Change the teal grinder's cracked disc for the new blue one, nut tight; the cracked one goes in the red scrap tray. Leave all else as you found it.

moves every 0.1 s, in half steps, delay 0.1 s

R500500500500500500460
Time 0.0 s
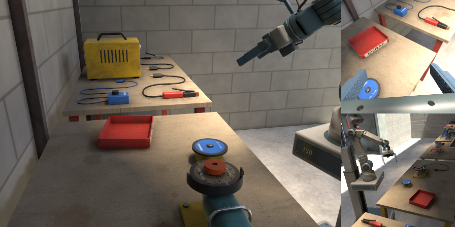C521 R553538454440561551564498577110e658467465

R484494490498502502460
R459482475496508504468
R433480456484522512500
R417484440463540523500
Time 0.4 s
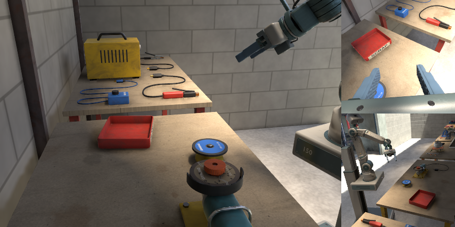C521 R547535451441561553567502574063e654466463

R420494432449556533500
R434506436441566537500
R447516443437570538500
R459520447439572539500
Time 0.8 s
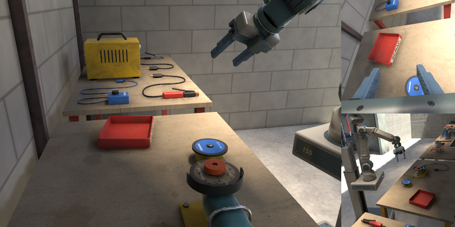C521 R531535437448567552585542530063e634465450

R469524449441574537500
R475528449441576535500
R479528451443578533500
R481528454447580531500
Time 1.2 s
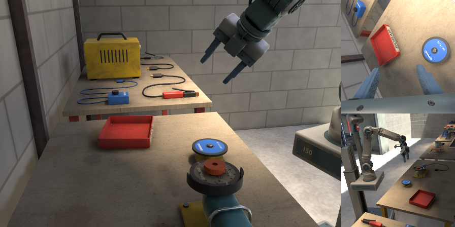C521 R524540426457577547567563461063e622467442

R485530454449582529500
R489530454449582529500
R491528454451584527500
R491528454455586525500
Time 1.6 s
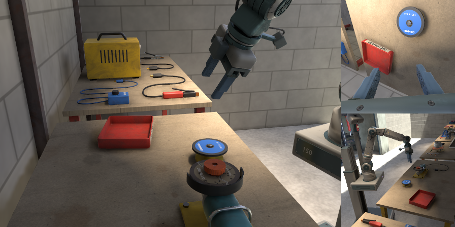C521 R521547416466585540514547413063e614470436

R493528454457588521500
R495528452458588519500
R497526454460592519500
R497526452462594515500
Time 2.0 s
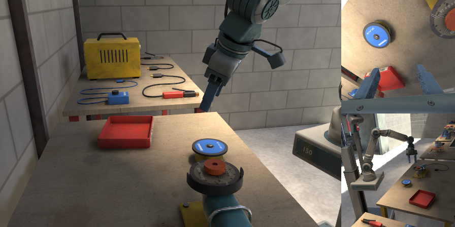C521 R519553406476592531448515416063e607473430

R499526450466594513500
R499524452468594511500
R501522450470596507500
R501522450470600505500
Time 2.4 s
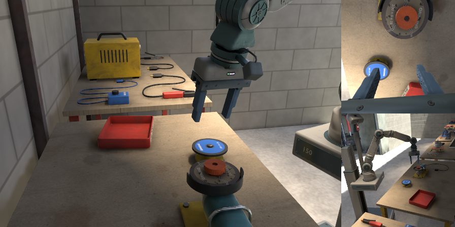C521 R519558395485597521405492470063e602477424

R503522448472598501500
R503518452476596499500
R503516452478596497500
R503516450480598494500
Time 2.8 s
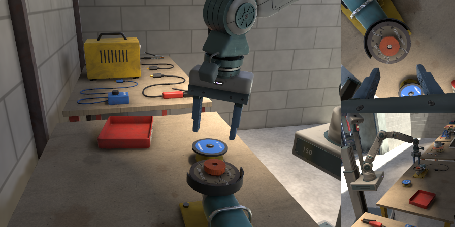C521 R520563384495600508410492543063e599481419

R503510462486572494500
R500504484494532498500
R500500498498508500500
hold
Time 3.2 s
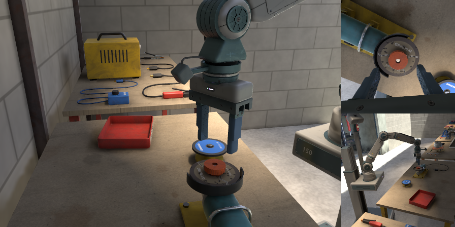C521 R520564378500600500435500576063e597484415

hold
hold
R500520500500506500500
R498540498500514500500
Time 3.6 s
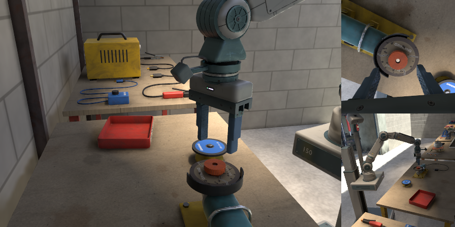C521 R520565378500600500436500577063e597484415

R498546498500516500500
R500540500500514500500
R502534500500512500500
R500530500500508500500
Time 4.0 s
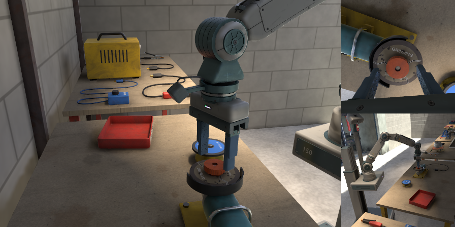C521 R520574378500600500445500583063e595486412

R500520500500504500500e500506488
R500512500e504506486
R500506500
hold
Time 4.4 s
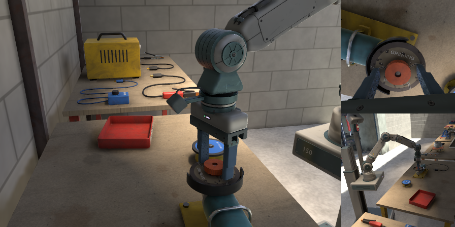C521 R520578377500600500447500585063e595487410

hold
R500500500500500500460
R500500500500500500460
R500500500500500500460
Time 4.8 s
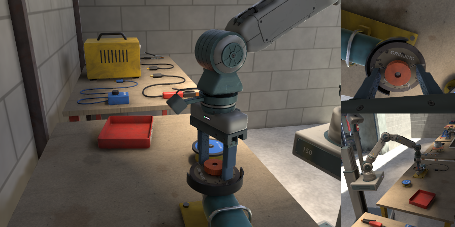C521 R520578378500600500447500585046e595488410

R500500500500500500490
R500500500500500500490
R500500500500500500490
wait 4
R500500500498456500500
R500500500498410500500
R500500500498394500500
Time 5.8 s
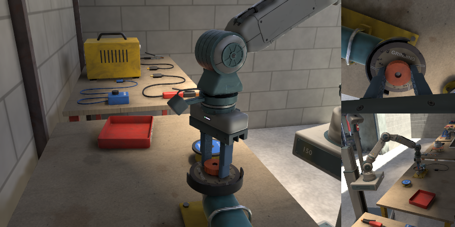C521 R520578377500600500437500578041e595488410

R500500500498394500500
R500500500498392500500
R500500500498392500500
R500498500498392500500
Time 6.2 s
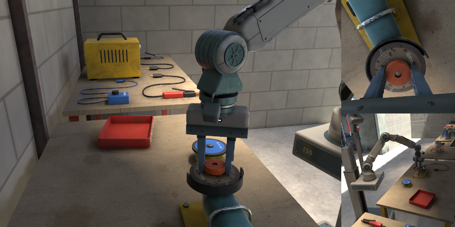C521 R519578378500600500400500509041e592487415

R500498500498392500500
R502498500498392500500
R502498500498392500500
R502498500498392500500
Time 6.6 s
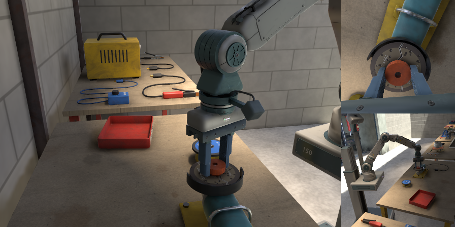C521 R519578377500600500425500434041e589486420

R502498500498392500500
R502498500498392500500
R502498500498392500500
R502498500498392500500
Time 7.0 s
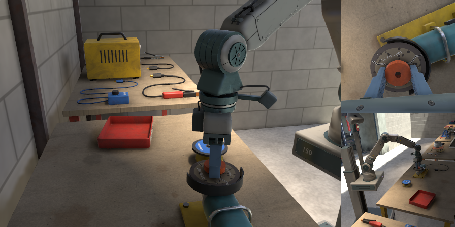C521 R519578377500600501496501400041e586486424

R502498502498394498500e481504530
R502498502498394498500
R502496502498392498500
R502496502498392498500
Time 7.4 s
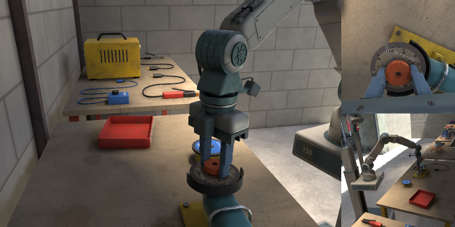C521 R519578377499600501569501427041e583487429

R502496502498392498500
R502496502498392498500
R502496502500392498500
R502496502500392500500
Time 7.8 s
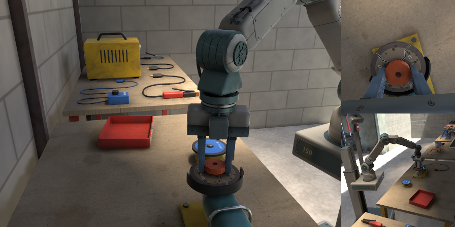C521 R519578377499600500600501500041e579488434

R500496502500392500500
R500496502500394500500e477514527
R500496502500394500500
R500496502500392500500
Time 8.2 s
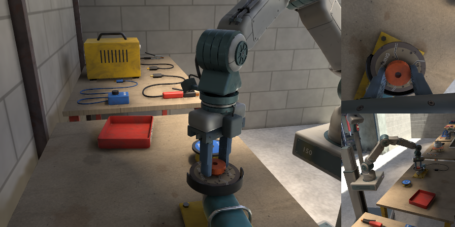C521 R520578377500600500570500572041e575491439

R500496502500392500500
R500494502500392500500
R500494502500392500500
R500494502498392500500
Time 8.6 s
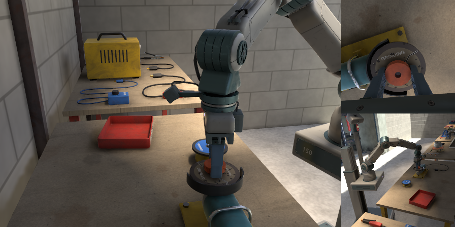C521 R520578377500600500496500600041e571494444

R500494502498400500500
R500494502498438500500
R500494500498478500500
hold
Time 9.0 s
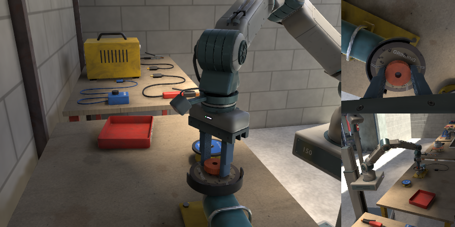C521 R520578377500600500435500576041e567498448

hold
R500494500500500500515
hold
hold
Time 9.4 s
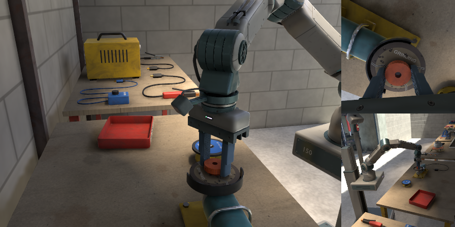C521 R519578377500600500434499575055e567498448

hold
R500502502500524498500
R502502502500568498500
R502500500500598500500e516484484
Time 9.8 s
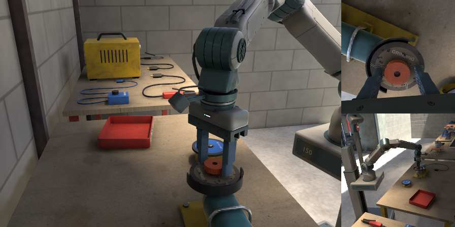C521 R519578378500600500445500583056e568497447

R502500498500606500500
R500502500500606500500
R500500500500606500500
R500500500502608500500
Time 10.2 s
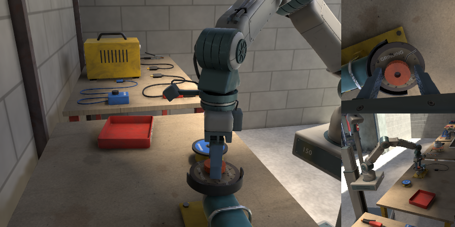C521 R520578378500600500520500598056e572494443

R500500500502608500500
R500500498500608500500
R500498500500608500500
R500500500500608498500
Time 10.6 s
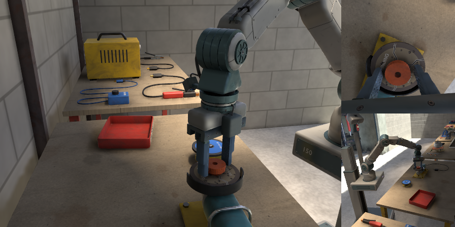C521 R520578377500600500585500553056e576490438

R500500500500606498500
R500500500502606500500
R500500500502608500500
R500500500500608500500e512494484
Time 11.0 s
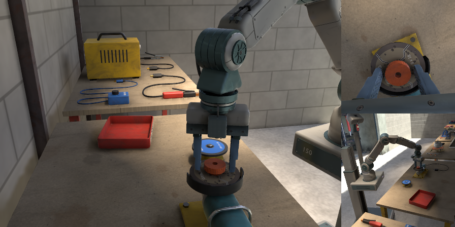C521 R520578377500600500597500476056e580488433

R500500502500608500500
R500500502500608500500
R502500498502606500500
R502500500502606498500
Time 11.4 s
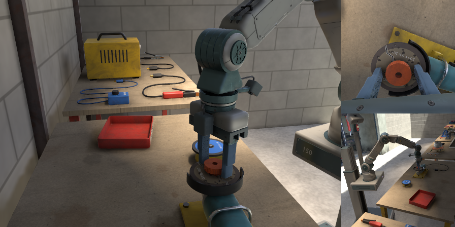C521 R520578377500600500549500413056e583487429

R500500500500608500500
R500500500500608500500
R500500500500606500500
R500500500500606500500
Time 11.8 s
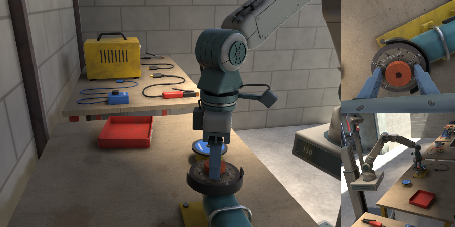C521 R520578377500600500471500404056e587486424

R500500500500608500500
R500500500502608500500
R500502500502608500500
R500502500500608500500
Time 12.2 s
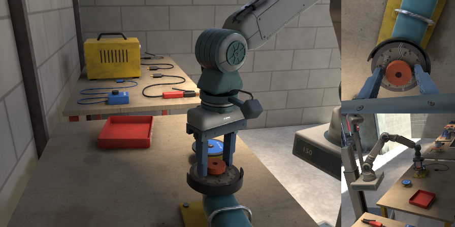C521 R520578377500600500411500454056e590486419

R500500500500606500500
R500500500500606500500e508502484
R500500500500608500500
R500500502500608500500
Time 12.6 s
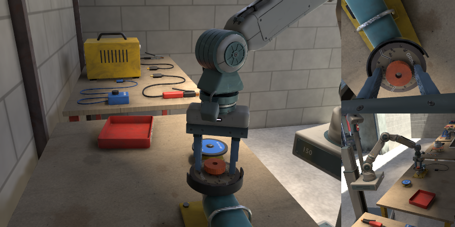C521 R520578377500600500405500532056e593487414

R500500500502608500500
R500500500502584500500
R500500500500540500500
hold
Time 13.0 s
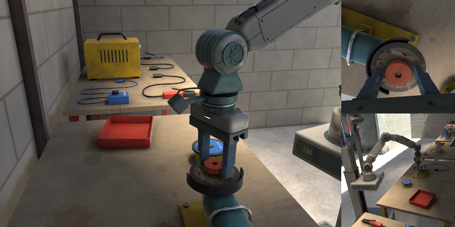C521 R520578377500600500446500584056e595487410

hold
R500500500500500500460
R500500500500500500460
R500500500500500500460
